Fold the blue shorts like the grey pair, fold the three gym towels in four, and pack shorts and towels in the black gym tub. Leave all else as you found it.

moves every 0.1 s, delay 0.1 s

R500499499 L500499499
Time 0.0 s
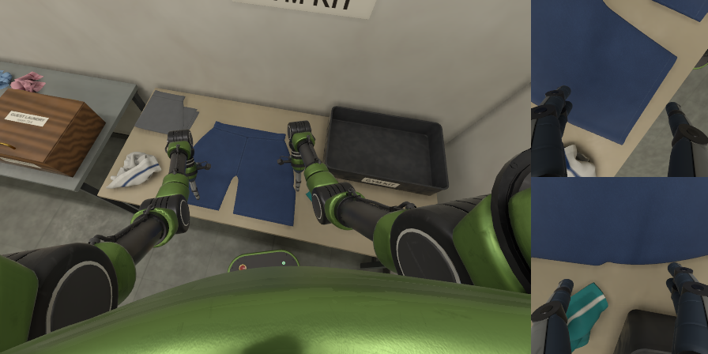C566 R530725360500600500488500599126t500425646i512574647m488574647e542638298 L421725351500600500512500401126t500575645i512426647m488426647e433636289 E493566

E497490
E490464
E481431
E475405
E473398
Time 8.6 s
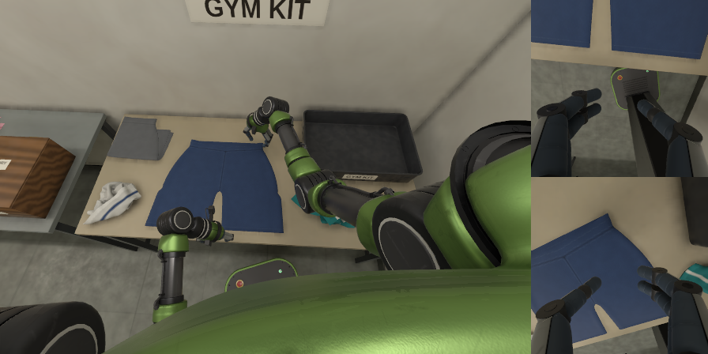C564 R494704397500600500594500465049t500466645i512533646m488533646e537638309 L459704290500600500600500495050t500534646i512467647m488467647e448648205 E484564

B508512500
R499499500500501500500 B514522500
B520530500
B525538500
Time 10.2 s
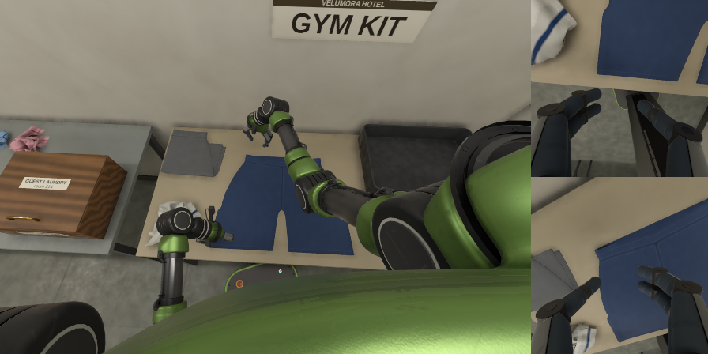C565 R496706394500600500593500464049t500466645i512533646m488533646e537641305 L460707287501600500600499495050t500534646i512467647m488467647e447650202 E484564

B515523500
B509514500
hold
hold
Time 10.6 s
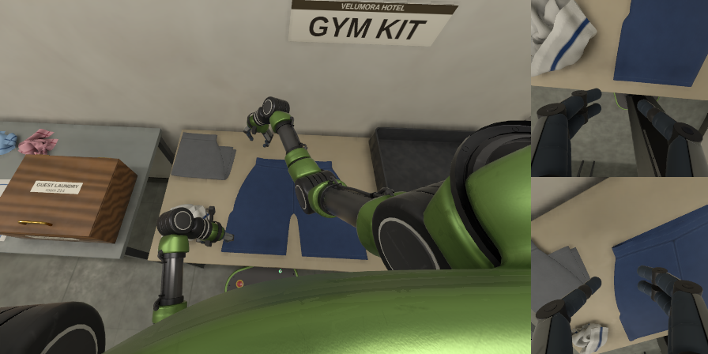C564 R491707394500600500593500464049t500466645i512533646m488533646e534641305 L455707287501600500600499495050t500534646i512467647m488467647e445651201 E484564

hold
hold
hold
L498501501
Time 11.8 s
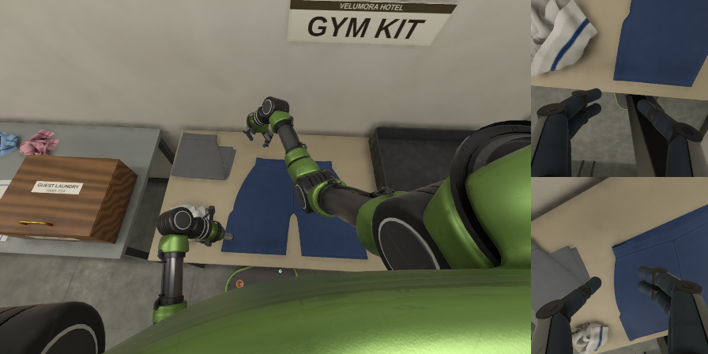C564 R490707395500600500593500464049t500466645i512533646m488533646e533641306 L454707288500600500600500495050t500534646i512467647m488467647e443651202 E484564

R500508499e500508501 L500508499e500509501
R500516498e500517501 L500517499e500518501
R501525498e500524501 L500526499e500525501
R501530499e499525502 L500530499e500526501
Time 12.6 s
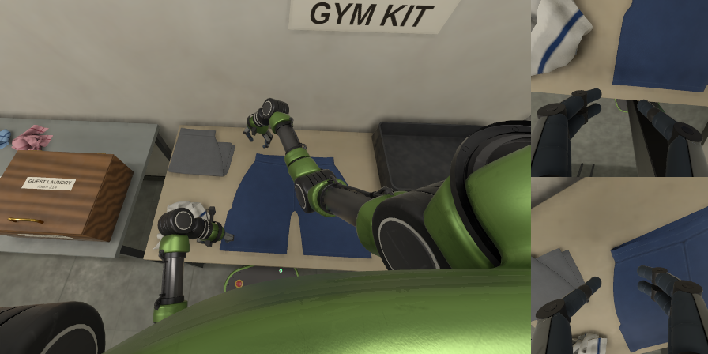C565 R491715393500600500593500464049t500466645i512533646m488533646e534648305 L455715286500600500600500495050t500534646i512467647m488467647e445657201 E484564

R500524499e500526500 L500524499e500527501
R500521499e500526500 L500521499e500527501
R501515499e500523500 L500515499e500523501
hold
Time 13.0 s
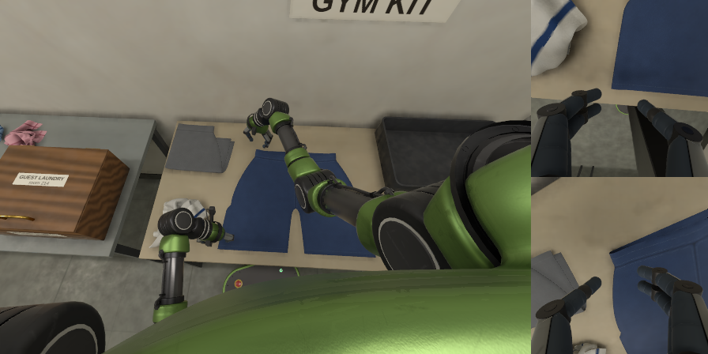C565 R496708392500600500593500463049t500466645i512533646m488533646e537642303 L459708285500600500600500493050t500534646i512467647m488467647e446652200 E484564

R501502499
hold
hold
hold
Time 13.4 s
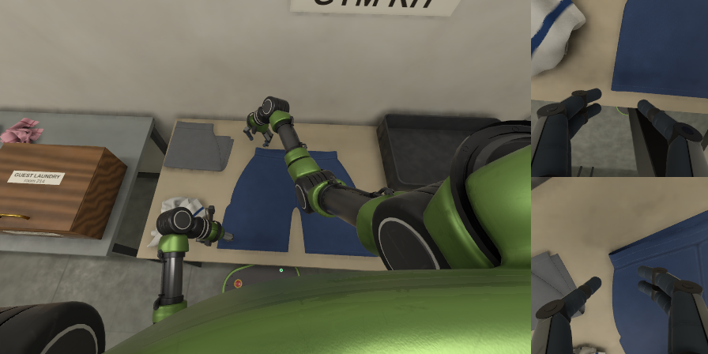C564 R493706398500600500593500464049t500466645i512533646m488533646e537641310 L458706291500600500600500495050t500534646i512467647m488467647e448651205 E484564

R502505498 L503506500
R504510497 L505511501
R507518496 L508519501
R509523496 L509523502
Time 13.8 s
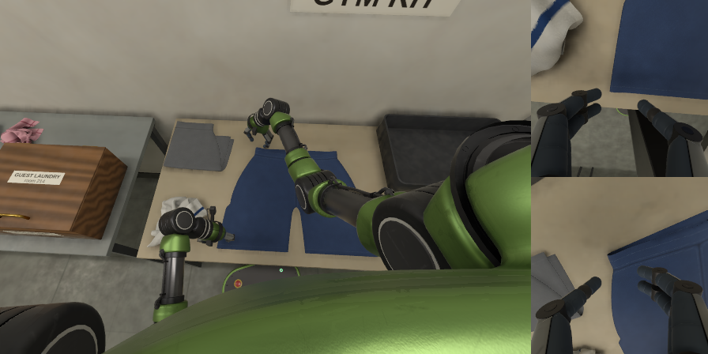C564 R494708398500600500593500464049t500466645i512533646m488533646e537641310 L459708291500600500600500495050t500534646i512467647m488467647e447651206 E484564

R509527496 L509527502
R507528496 L508528502
R505528497 L506529500500500500500
R503528498 L504528499
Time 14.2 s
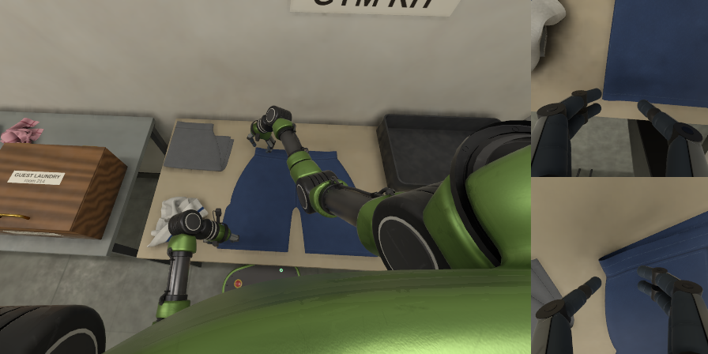C564 R497718397500600500593500465049t500466645i512533646m488533646e537642310 L462718292500600500600500495050t500534646i512467647m488467647e446651207 E484564

R502524499 L502524499
R502519499 L501519499
R501511499 L501511499
hold
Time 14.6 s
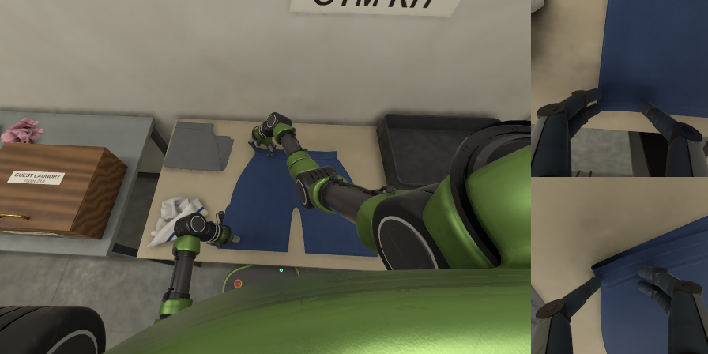C564 R497726397500600500593500464049t500466645i512533646m488533646e537640312 L463726292500600500600500495050t500534646i512467647m488467647e445652209 E484564

L500501499
hold
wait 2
R500501499 L500501500
R500502499
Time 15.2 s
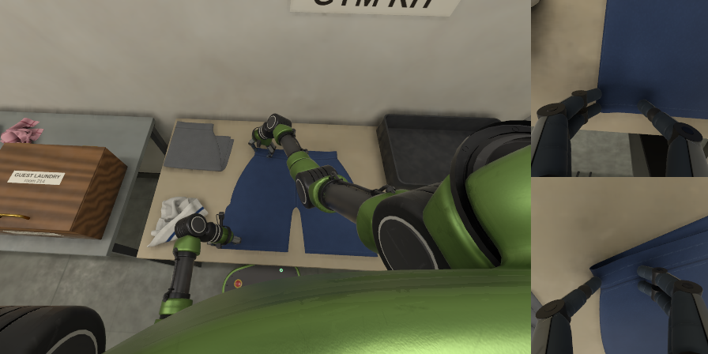C564 R497727397500600500593500464049t500466645i512533646m488533646e537640313 L463727292500600500600500495050t500534646i512467647m488467647e445652209 E484564

R500503499 L501501499
R500502500 L501501499
R500502500
R501503499 L500502499
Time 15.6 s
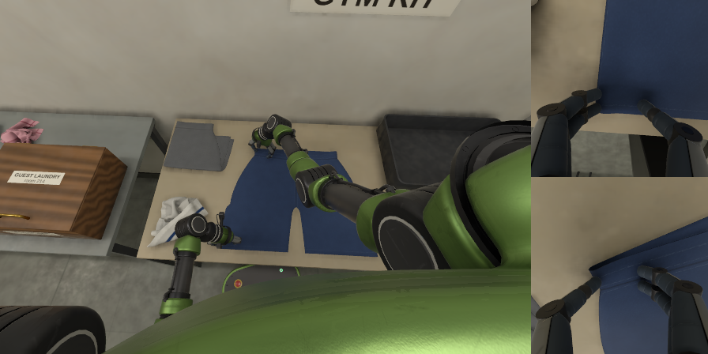C564 R497728397500600500593500465049t500466645i512533646m488533646e537639313 L463728292500600500600500495050t500534646i512467647m488467647e445652209 E484564

R501503499 L500502499
R501503499 L500502499
R500503499
L500501500
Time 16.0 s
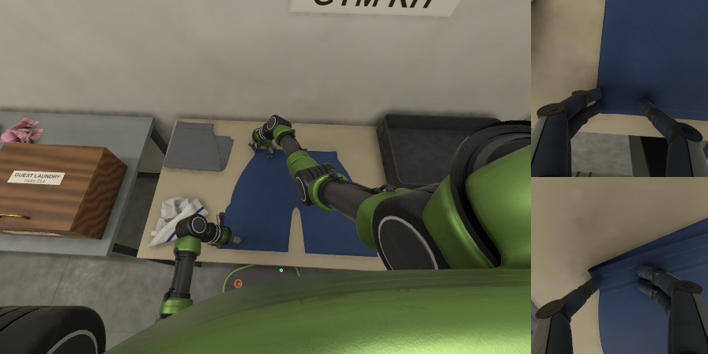C564 R498729397500600500593500464049t500466645i512532646m488532646e537639314 L463728292500600500600500495050t500534646i512467647m488467647e445652209 E484564

Ri500501501
Rm500501501
hold
hold
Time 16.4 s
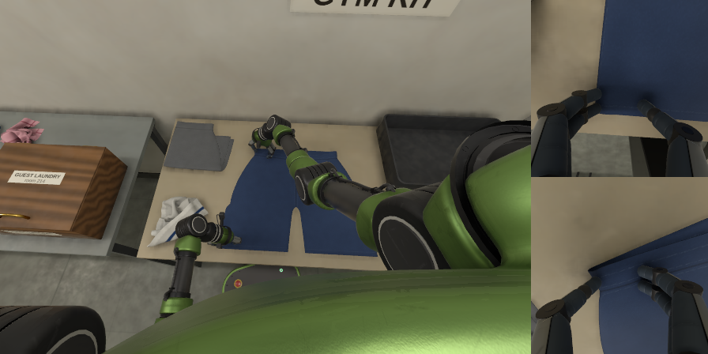C564 R497729397500600500593500464050t500466645i512533646m488533647e536638315 L463729293500600500600500495050t500534646i512467647m488467647e445652210 E484564

hold
L500501499
hold
L501502499
Rt500499501 L501502499
hold
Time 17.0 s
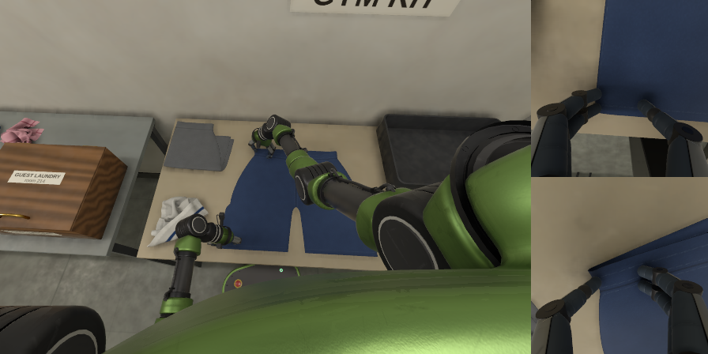C564 R497729397501600500593500464050t500466645i512533646m488533647e536638315 L463729292500600500600500495050t500534646i512467647m488467647e446652210 E484564

L500502499
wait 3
Ri500501501m500501500
Rt500500499
Lt500501500
hold
hold
Rt500504500i500496500m500496500 Lt500496500i500504500m500504500
Ri500495500m500495500 Lt500495500i500505500m500505500
R501502498t500504500 Li500505500
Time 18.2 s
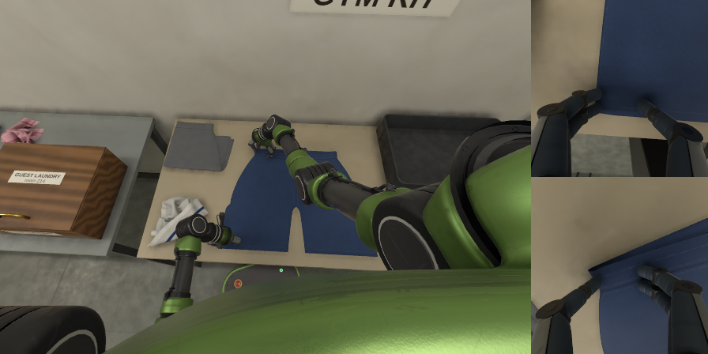C564 R497729397501600500593500464050t500466645i512533647m488533647e536638315 L463729293500600500600500495049t500534645i512467647m488467647e445652210 E484564

Rt500504500i500495500m500495500 Lt500495500i500505500m500505500
Rt500504500i500495500m500495500 Lt500495500i500505500m500505500
Rt500504500i500495500m500495500 Lt500495500i500505500m500505500
Rt500504500i500495500m500495500 Lt500495500i500505500m500505500
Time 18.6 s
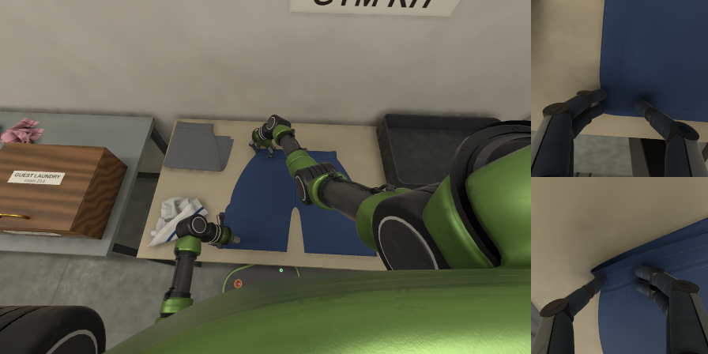C564 R497729397501600500593500464040t500472645i512529646m488529647e536639315 L463729293500600500600500495038t500529645i512474647m488474647e445652210 E484564

Rt500504500i500495500m500495500 L500502499t500495500i500505500m500505500
Rt500504500i500495500m500495500 Lt500495500i500505500m500505500
Rt500504500i500495500m500495500 Lt500495500i500505500m500505500
Rt500505500i500495500m500495500 L499503499t500495500i500505500m500505500
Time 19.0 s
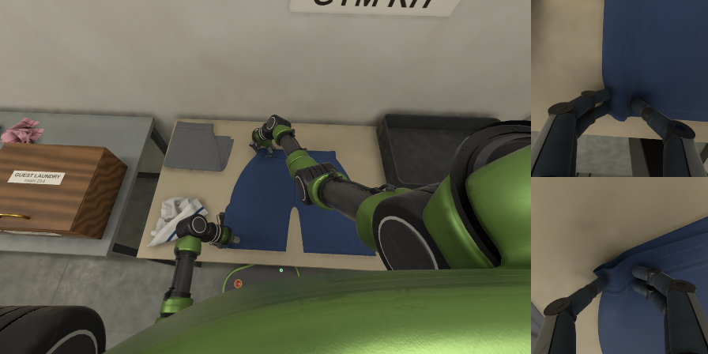C564 R497729397500600500593500464032t500476645i512525646m488525647e536639315 L463729293500600500600500495029t500525646i512479647m488479646e445652210 E484564

Rm500495500 Lt500495500i500505500m500505500
Rt500505500i500496500m500495500 L499502498t500495500i500506500m500505500
Rt500505500i500496500m500495500 Lt500495500i500506500m500504500
Rt500505500i500496500m500495500 Lt500495500i500506500m500504500
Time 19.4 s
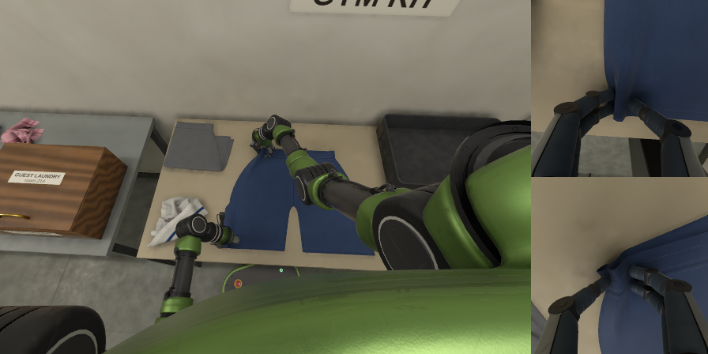C564 R497729397500600500593500464024t500480645i512522646m488521647e536639315 L463729293501600500600499495018t500520646i512485647m488485646e445652210 E484564

Rt500505500i500496500m500495500 L500502499t500495500i500505500m500504500
Rt500505500i500496500m500495500 Lt500494500i500505500m500504501
Rt500505500i500496501m500495500 Lt500494500i500506500m500504501
R500503499t500505500i500496501m500494500 Lt500499499m500505500
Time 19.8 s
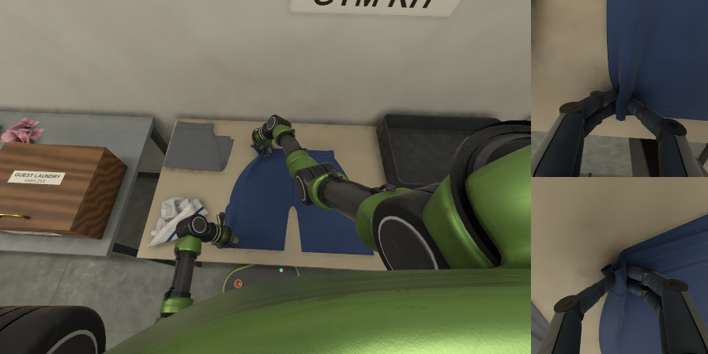C564 R497729397500600500593500464014t500486646i512518646m488517647e536639315 L463729293500600500600500495011t500517646i512489647m488488647e445652210 E484564

Rt500505500i500496500m500494500 Li500507499m500506499
R500502499t500505500i500495500m500494500 Li500502499m500507499
Rt500506500i500495500m500494500 Li500501499
Rt500506499i500495500m500494499 Lt500499500m500505500
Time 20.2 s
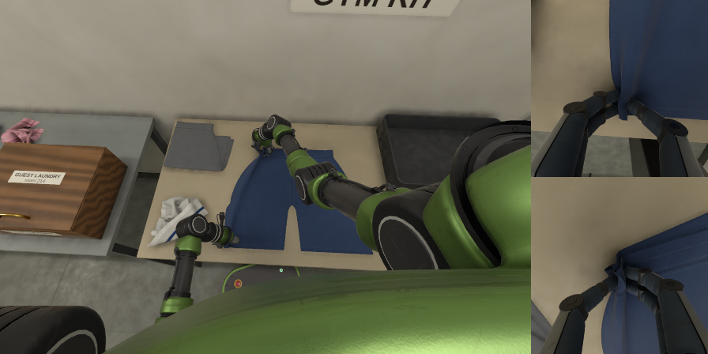C564 R497729397500600500593500464006t500490646i512514647m488513647e536638315 L463729293500600500600500495009t500518646i512492647m488493647e445652210 E484564

Rt500507499i500494500m500498499 L500502498m500505500
Rt500502499 Lt500493498i500506498m500505498
Rt500514493i500490496m500488495 Lt500480491i500515493m500514493
Rt500525485i500481491m500479491 Lt500469484i500523488m500522487
Rt500533478i500474486m500472486 Lt500470482i500522487m500523486
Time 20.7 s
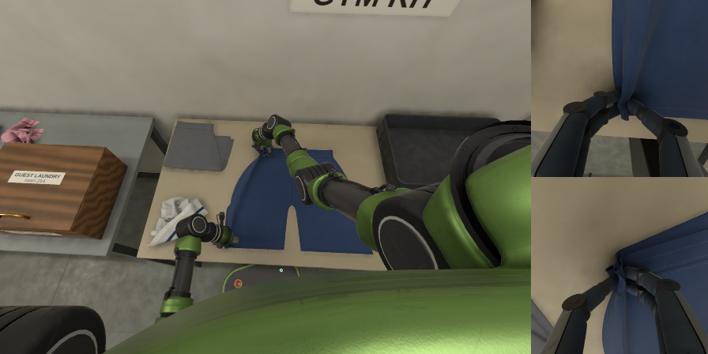C564 R497729397500600500593500464003t500492646i512513647m488513647e536639315 L463729293500600500600500495002t500515645i512496645m488497646e445652210 E484564

Lt500473484i500521488
R500501498 Lm500522487
hold
R500502498 L500502499i500520489
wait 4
L500503499
hold
L500502498
hold
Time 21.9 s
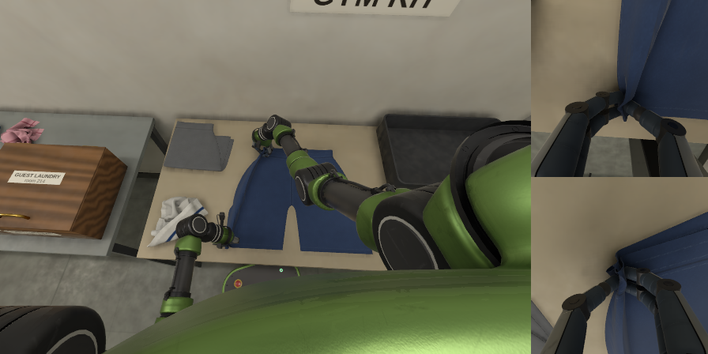C564 R497729397500600500593500464002t500493646i512512647m488512647e536639315 L463730293500600500600500495000t500513643i512497645m488497645e445652210 E484564

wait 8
L500503498
hold
hold
hold
hold
hold
hold
hold
R501500498500499500500 L501498498
R502496498 L502493498
R503492498500498500500 L504486499
R504487499 L506479499t500474485
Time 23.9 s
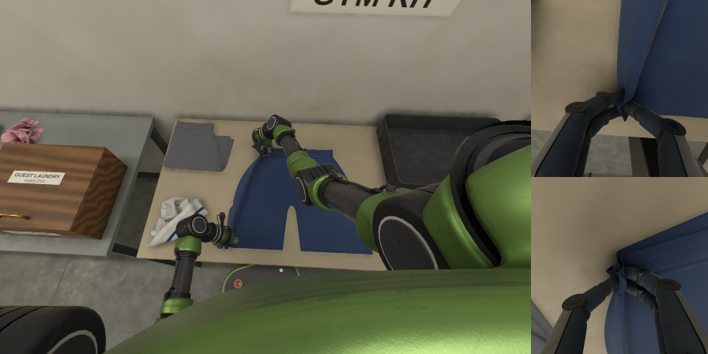C564 R498729397500600500594500465002t500493646i512512647m488512647e537639314 L463729292500600500600500495000t500512643i512497645m488498645e445652209 E484564

R504483499500498500500 L509472499
R505482499 L511467499
R505482498499498500500 L514464499
R505484499500498500500 L516463500
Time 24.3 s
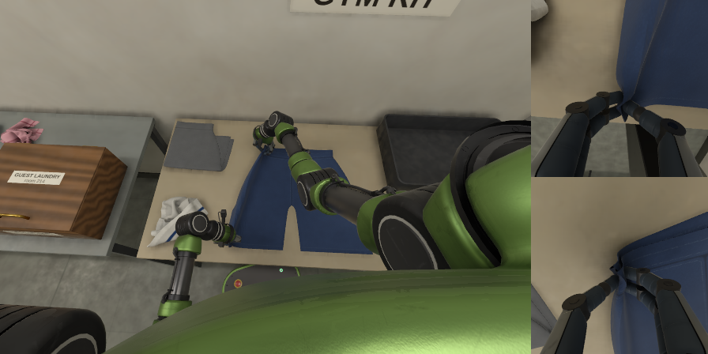C564 R499723396500600500594500467002t500493646i512512647m488512647e538641311 L466719292500600500600500495000t500512643i512497644m488498645e444651208 E484564

R505485499500498500500 L518463500
R506486499500498500500 L519464500
R507485499500497500500 L521464500
R507485499 L522465500
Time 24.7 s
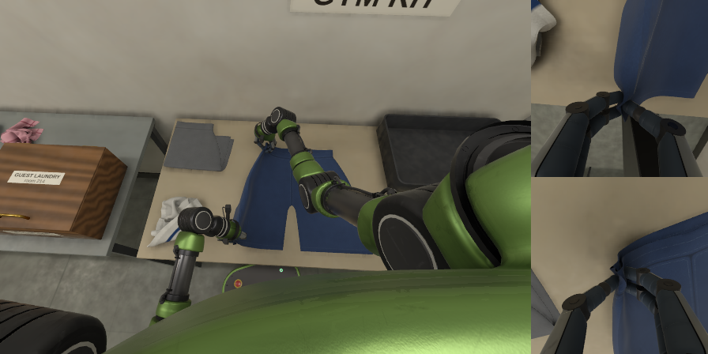C564 R501718396500600500595500470002t500493646i512512647m488512647e539642310 L472706293500600500600500495000t500512643i512497645m488498645e442651208 E484564

R507485498500497500500 L523466500
R507485498 L523466499
R508486498500497500500 L524467499
R508487498500497500500 L525468499
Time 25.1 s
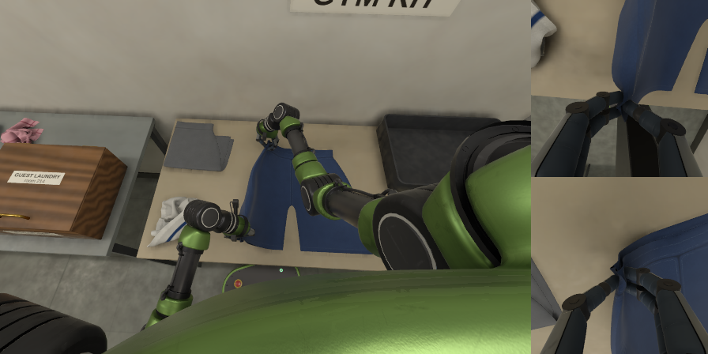C564 R503713396500600500596500472002t500493646i512512647m488512647e540643309 L480695293500600500600500495000t500512643i512497645m488498645e439652211 E484564

R508488498500497500500 L526469499
R508488498500498500500 L527470499
R507489498500498500500 L528471499
R507490498500498500500 L529472499
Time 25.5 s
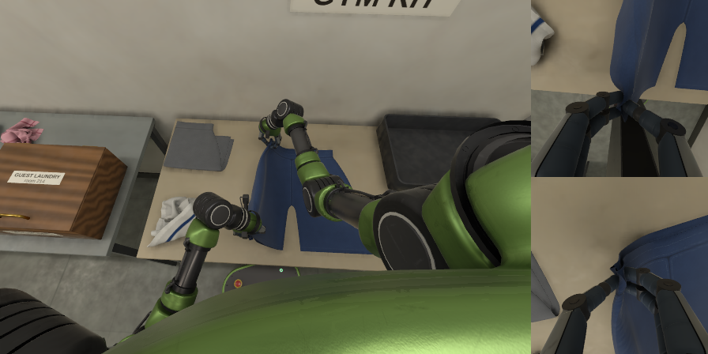C564 R506709396500600500597500475002t500493646i512512647m488512647e542643307 L489684293500600500600500495000t500512643i512497645m488498645e438653217 E484564

R506491498500498500500 L527475499
R506492499500498500500 L523480499
R504494499 L517485499
R503496499500499500500 L513489499
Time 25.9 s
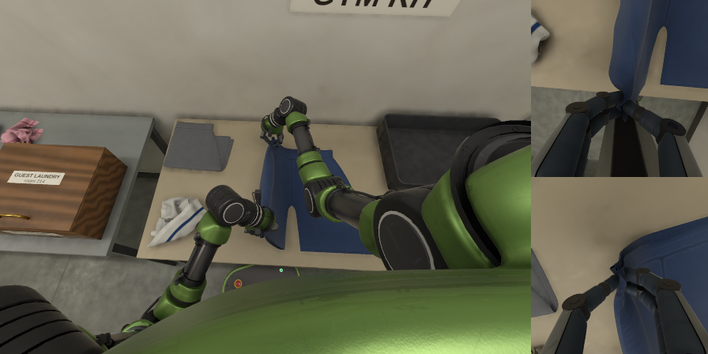C564 R508707395500600500597500478002t500493646i512512647m488512647e542644307 L498676293500600500600500495000t500512643i512497645m488498645e440654224 E484564

L508493499
hold
hold
hold
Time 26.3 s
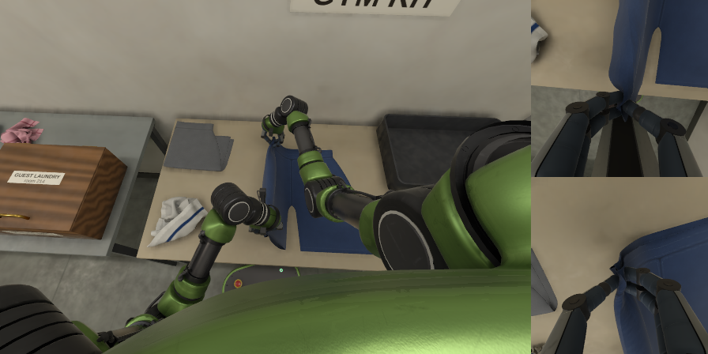C564 R509706395500600500598500478002t500493646i512512647m488512647e543644307 L500674293500600500600500495000t500512643i512497645m488498645e442655227 E484564

hold
hold
hold
hold
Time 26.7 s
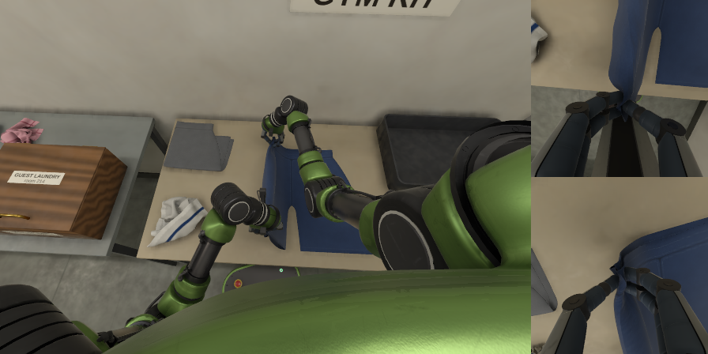C564 R509706395500600500598500478002t500493646i512512647m488512647e543644307 L500674293500600500600500495000t500512643i512497645m488498645e442655227 E484564

B500499500
B498493500
B493481500
B488466500
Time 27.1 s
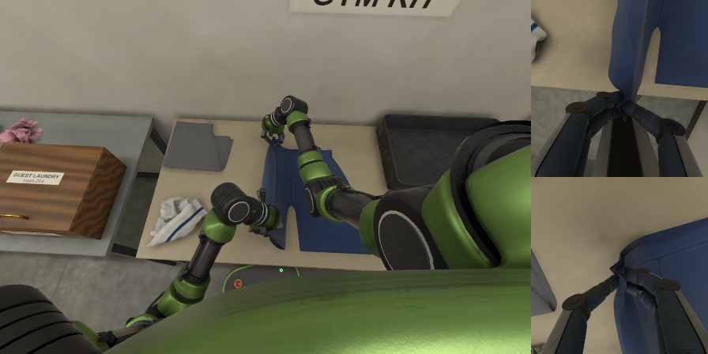C564 R510706395500600500598500478002t500493646i512512647m488512647e544644307 L501674293500600500600500495000t500512643i512497645m488498645e443655227 E484564

B484454500
B482446500
B480442500
B480443501
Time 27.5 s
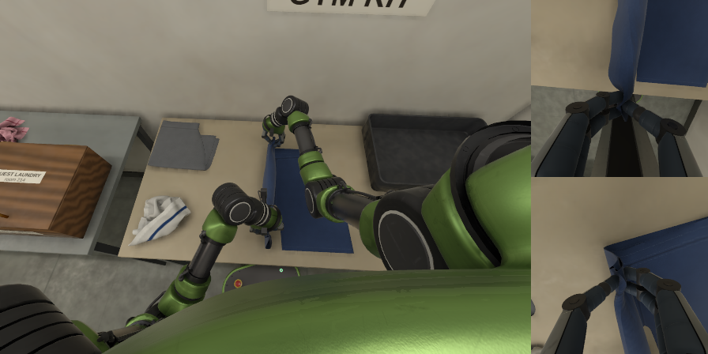C564 R512704394500600500598500478002t500493646i512512647m488512647e542642305 L503672291500600500600500495000t500512643i512497645m488498645e441653226 E484564

B482447501
B485456500
B489467500
B493480500
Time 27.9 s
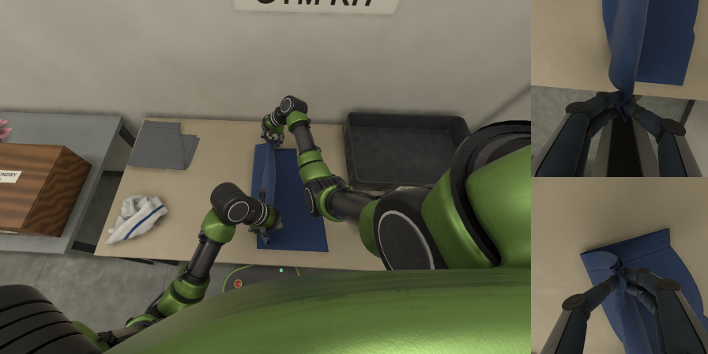C564 R510705396500600500598500479002t500493646i512512647m488512647e542643308 L502673293500600500600500496000t500512643i512497645m488498645e441654227 E484564

hold
hold
hold
hold
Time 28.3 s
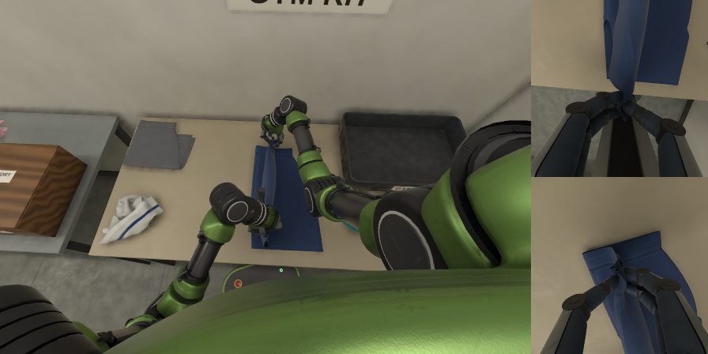C564 R503707394500600500598500478002t500493646i512512647m488512647e537644305 L495675291500600500600500495000t500512643i512497645m488498645e436655225 E484564

hold
hold
hold
hold
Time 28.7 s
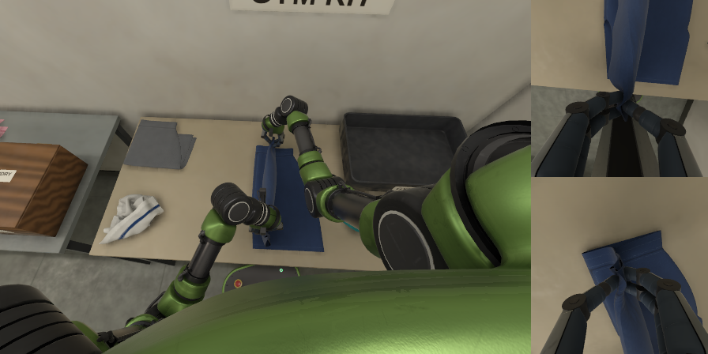C564 R508704390500600500598500478002t500493646i512512647m488512647e541642302 L499672288500600500600500495000t500512643i512497645m488498645e440653222 E484564

R499499499
hold
hold
hold
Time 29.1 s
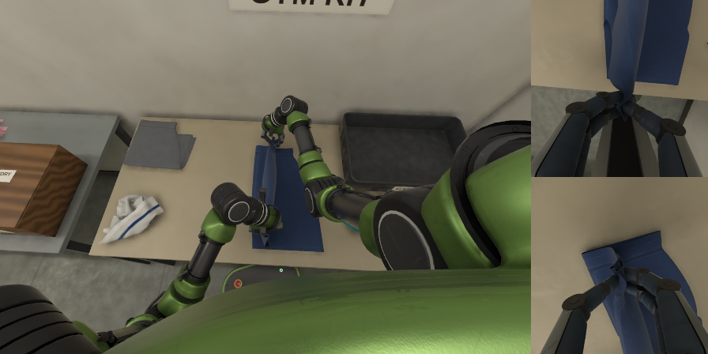C564 R507705390500600500598500478002t500493646i512512647m488512647e541642302 L499672288500600500600500495000t500512643i512497645m488498645e440653222 E484564

hold
hold
hold
hold
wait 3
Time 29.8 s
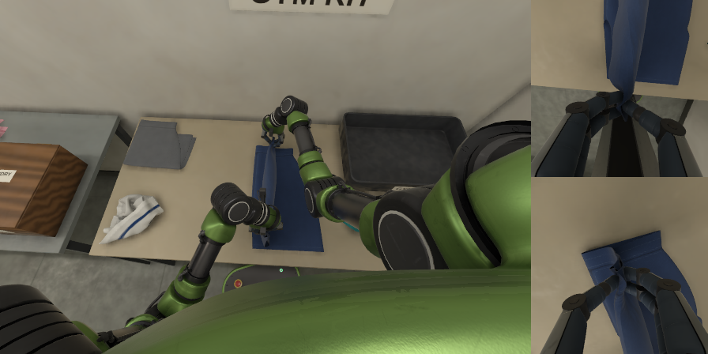C564 R505707394500600500598500478002t500493646i512512647m488512647e539645305 L496675291500600500600500495000t500512643i512497645m488498645e437655226 E484564

L500502499
R500500499500500501500 L499505498
R500502499501499503500 L499510498
R501503499501499504500 L499513498
R501504499501498504500 L499517498
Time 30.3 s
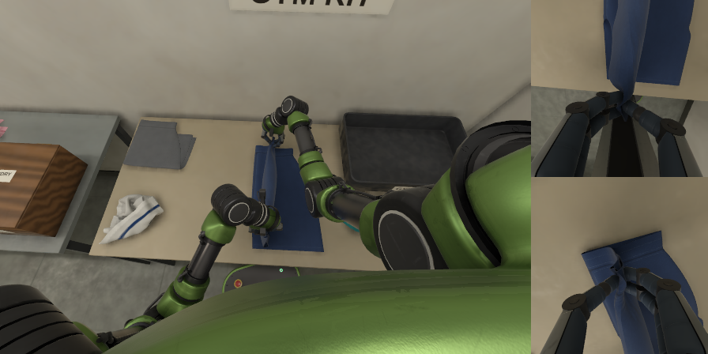C564 R505707394498600500598502479002t500493646i512512647m488512647e539645305 L496677291500600500600500495000t500512643i512497645m488498645e437655225 E484564

R502504499500498504500 L499520497
R502505499500498505500 L500522497
R503506500501498506500 L502523497501500501500
R504507500501498506500 L506523498501500503500
